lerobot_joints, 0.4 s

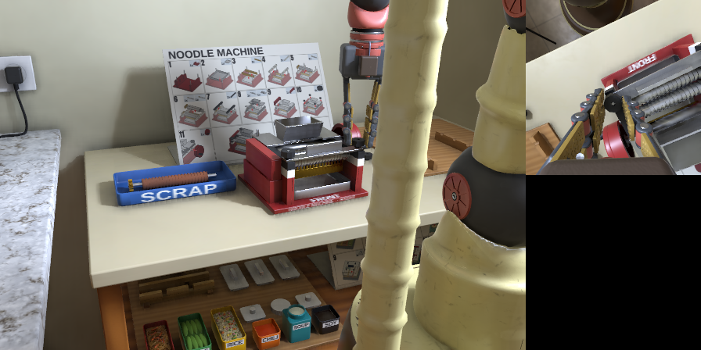R joints 8 -9 28 107 0 55 -168, 465 -58 133, -1 1 -100, 34 94 0, 27. Torso joints 120. Camera -359 430 432, 87 -30 -38, -32 -95 0
{"j1.pos": 7.9, "j2.pos": -8.6, "j3.pos": 27.6, "j4.pos": 106.8, "j5.pos": 0.4, "j6.pos": 54.5, "j7.pos": -168.3, "grip.pos": 20, "t1.pos": 120.0}

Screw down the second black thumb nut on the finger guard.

{"j1.pos": 7.9, "j2.pos": -8.5, "j3.pos": 27.6, "j4.pos": 106.7, "j5.pos": 0.2, "j6.pos": 54.5, "j7.pos": -168.1, "grip.pos": 16, "t1.pos": 120.0}
